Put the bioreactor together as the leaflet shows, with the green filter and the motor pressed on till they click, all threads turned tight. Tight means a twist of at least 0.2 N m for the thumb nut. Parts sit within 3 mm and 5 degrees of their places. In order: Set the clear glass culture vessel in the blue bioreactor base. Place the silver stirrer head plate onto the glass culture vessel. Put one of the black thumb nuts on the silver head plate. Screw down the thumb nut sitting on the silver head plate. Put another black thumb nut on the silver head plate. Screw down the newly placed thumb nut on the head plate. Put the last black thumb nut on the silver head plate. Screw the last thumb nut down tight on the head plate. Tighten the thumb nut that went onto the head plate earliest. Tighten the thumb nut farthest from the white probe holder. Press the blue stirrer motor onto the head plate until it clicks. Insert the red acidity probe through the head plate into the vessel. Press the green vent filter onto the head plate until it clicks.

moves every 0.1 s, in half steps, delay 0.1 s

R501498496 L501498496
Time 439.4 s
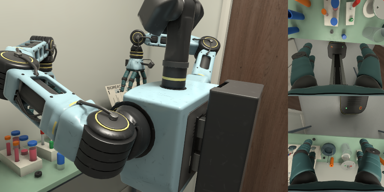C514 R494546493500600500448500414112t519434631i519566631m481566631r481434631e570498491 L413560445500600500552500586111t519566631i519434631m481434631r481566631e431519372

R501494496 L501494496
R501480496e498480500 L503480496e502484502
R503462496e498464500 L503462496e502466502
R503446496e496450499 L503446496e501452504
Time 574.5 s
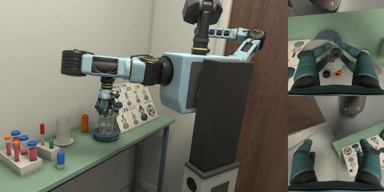C514 R585529592500600500414500449112t519434631i519566631m481566631r481434631e651480554 L458591525500600500435500424020t519517631i519481631m481480631r481520631e439520452

Lt500494500i500505500m500506500r500496501
Lt500494500i500505500m500506500r500495500
Lt500494500i500505500m500506500r500494500
Lt500494500i500505500m500506500r500494500
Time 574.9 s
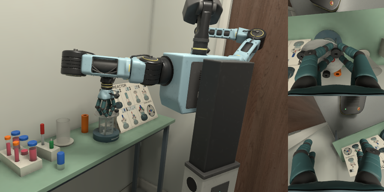C514 R585529592500600500414500449112t519434631i519566631m481566631r481434631e652480554 L458591525500600500435500424006t519510631i519487631m481487631r481515631e439520452

Lt500495500i500505500m500506500r500494500
Lt500500499i500505500m500506500r500494500
Li500506500r500494500
Lt500490496i500511495m500511495r500489495
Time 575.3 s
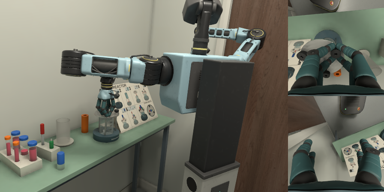C514 R585529592500600500414500449112t519434631i519566631m481566631r481434631e651480554 L458591525500600500435500424000t519507632i519492632m481493632r481508632e439520452

Lt500476487i500529480m500529480r500471480
Lt500474485i500533476m500533475r500468476
L498498498500508500500t499475484i500535473m500534473r500467474
L500498500500546500500t499474482i500537470m500536470r500465471
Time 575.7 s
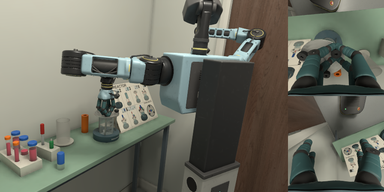C514 R585529592500600500414500449112t519434631i519566631m481566631r481434631e651480554 L458591525500600500435500424000t519503630i519494631m481495631r481505630e439520452

L500498500500588500500t499473481i500538468m500537468r500464469
L500498500500618500500t499470477i500541461m500540462r500460463
L498498498500628500500t499468474i500544455m500543456r500458457e501494504
L498498498500632500500t499467472i500545452m500544453r500457454
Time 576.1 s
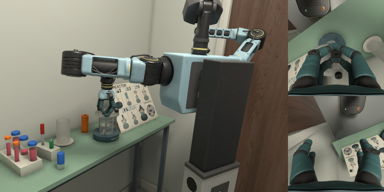C514 R585529592500600500414500449112t519434631i519566631m481566631r481434631e651480554 L458591525500600500405500468000t519502630i519494631m481496630r481505630e439520452

L498498500500632500500t499468473
L500498500500632500500
L500498500500630500500
L498498500502632500500e501496504
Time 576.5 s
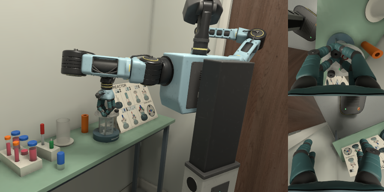C514 R585529592500600500414500449112t519434631i519566631m481566631r481434631e651480554 L458591525500600500412500547000t519502629i519494631m481496630r481505630e439519452

L498498500502632500500
L500498500502632500500
L500498498500632502500
L500498498500632502500
